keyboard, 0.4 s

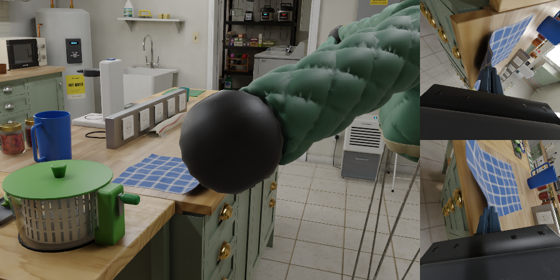R 116 395 1328, -77 57 -29, -64 -73 23, 2. L 23 393 1074, -41 57 71, -64 -74 22, 2. Base. Camera 1400, 1 28 96, 100 -2 0

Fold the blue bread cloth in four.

R> a19 r57 w9 k4 l10 x2 L> a18 r59 w8 k4 l10 x2
